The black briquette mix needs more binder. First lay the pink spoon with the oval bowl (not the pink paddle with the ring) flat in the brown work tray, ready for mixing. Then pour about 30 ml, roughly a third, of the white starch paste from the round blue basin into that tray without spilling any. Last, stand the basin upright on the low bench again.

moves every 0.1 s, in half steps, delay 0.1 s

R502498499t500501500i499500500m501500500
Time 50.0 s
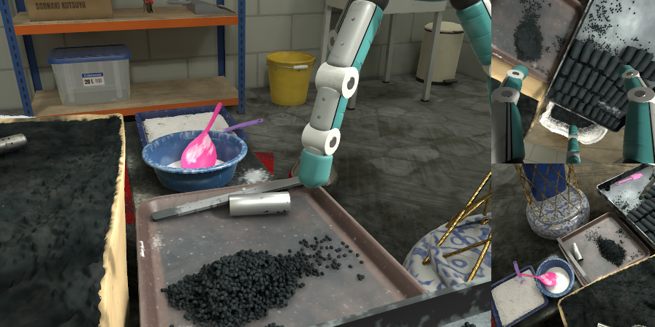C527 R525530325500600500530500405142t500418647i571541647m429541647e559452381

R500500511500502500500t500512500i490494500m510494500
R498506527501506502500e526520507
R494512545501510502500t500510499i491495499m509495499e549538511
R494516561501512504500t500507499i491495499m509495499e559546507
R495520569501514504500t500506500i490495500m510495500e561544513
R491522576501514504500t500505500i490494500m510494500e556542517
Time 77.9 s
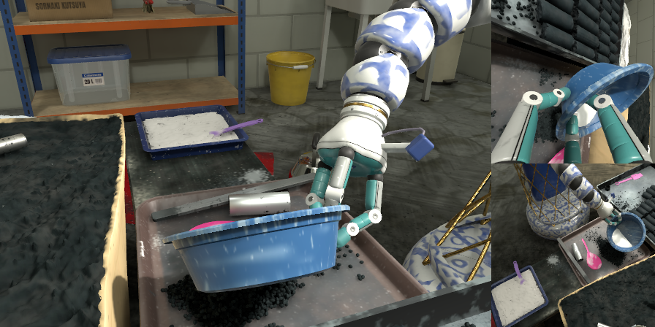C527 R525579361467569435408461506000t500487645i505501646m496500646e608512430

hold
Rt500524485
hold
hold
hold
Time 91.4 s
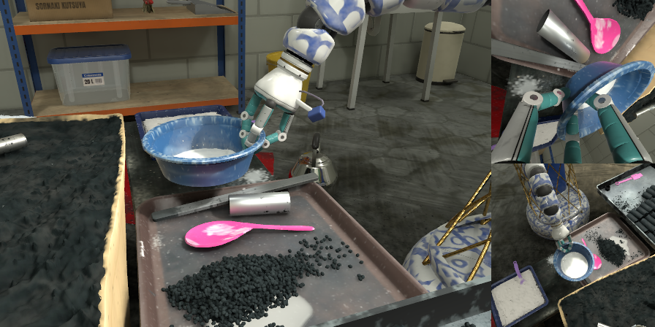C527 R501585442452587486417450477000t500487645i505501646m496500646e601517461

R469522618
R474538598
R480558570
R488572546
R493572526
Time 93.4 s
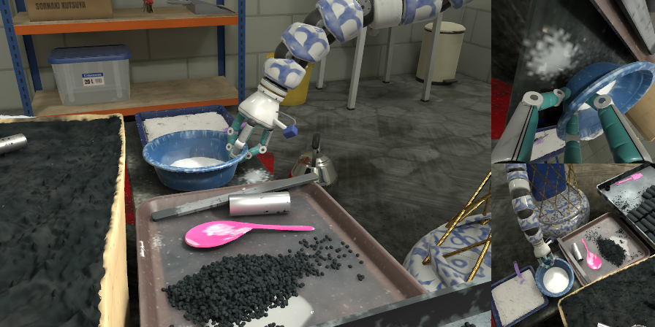C527 R494605468452587487417450477000t500487645i505502646m496500646e591522480

hold
hold
R499502498500500500500t500512494i478488484m523490483
Rt500501500i498499499m503499499
Rt500498500i501501500m499501500
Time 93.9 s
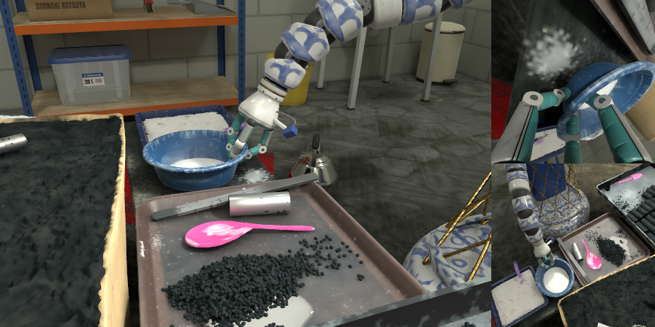C527 R494605468452587487417450477000t500487645i505502646m496501646e591522480

Rt500496500i503501500m497502500
Rt500490500i511505499m488506499
Rt500478500i519510499m478513499
Rt500484501i518511500m481512500
Rt500494500i511507500m488508500
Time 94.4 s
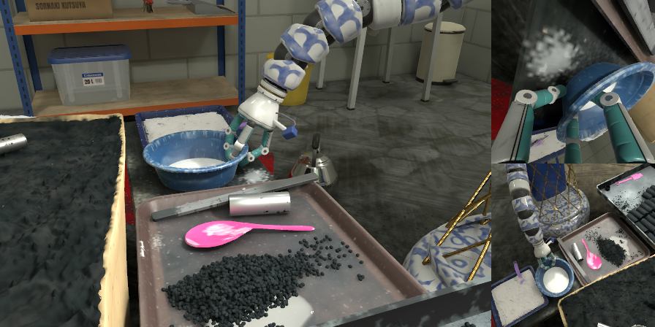C527 R494606468452587487416450477022t500475646i515507646m485507646e591522480

Rt500503500
Rt500503500i501501500m499501500
hold
hold
hold
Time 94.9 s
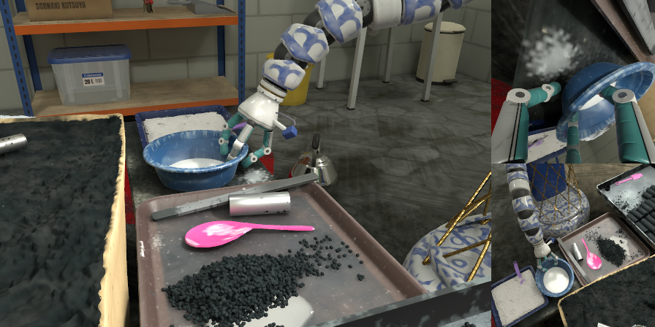C527 R494605468452587487417450477044t500470646i526514646m474515646e591522480

hold
R504492500
R512480502
R521460505
R533440508
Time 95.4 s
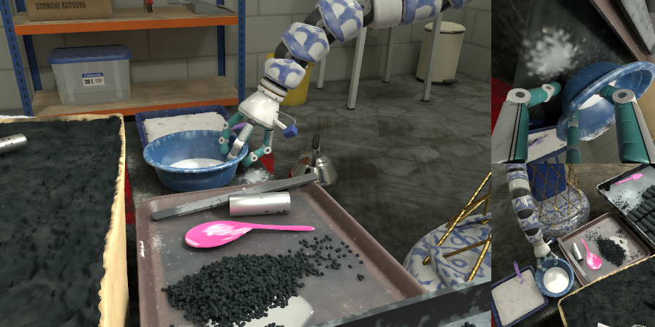C527 R494604468452587487417450477044t500470646i526515646m474515646e591522480

R543424511
R542408509
R535400508
R521398505
R513408501
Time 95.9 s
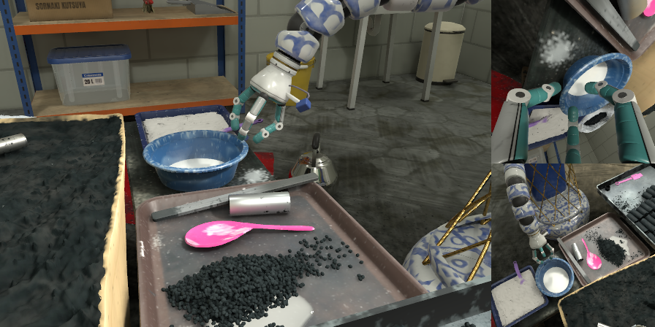C527 R501590470452587487417450477044t500470646i525515646m474515646e601518482

R506426500
R501444497
hold
hold
hold
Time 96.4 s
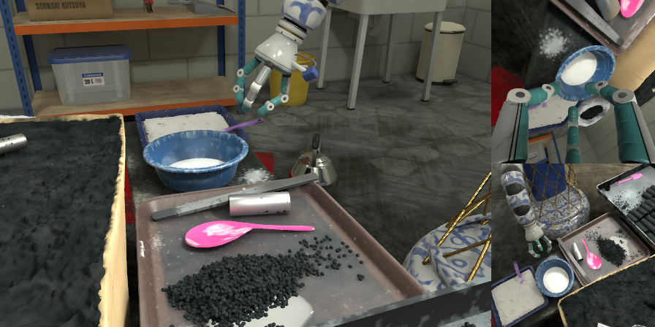C527 R502576470452587487417450477044t500470646i525515646m474515646e603514482

hold
hold
hold
hold
hold
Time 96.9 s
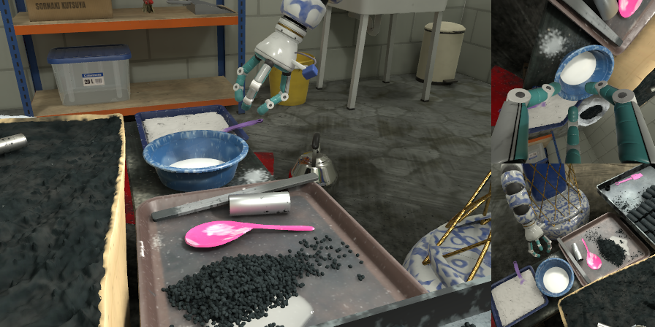C527 R502575470452587487417450477044t500470646i525515646m474515646e603514482

hold
hold
hold
hold
hold
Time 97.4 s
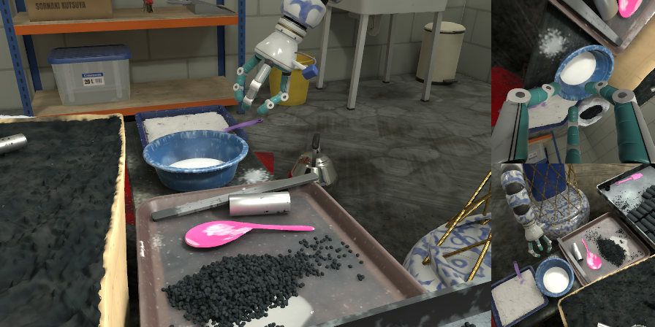C527 R502575470452587487417450477044t500470646i525515646m474515646e603514482

hold
hold
hold
hold
hold
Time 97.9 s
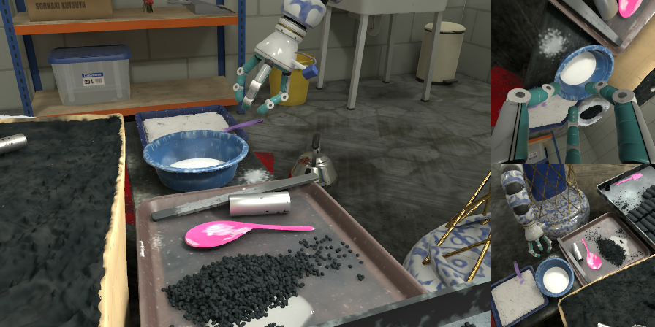C527 R502575470452587487417450477044t500470646i525515646m474515646e603514482

hold
hold
hold
hold
hold
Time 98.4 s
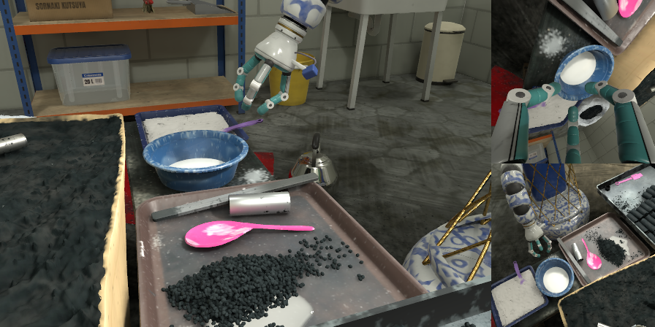C527 R502575470452587487417450477044t500470646i525515646m474515646e603514482

done
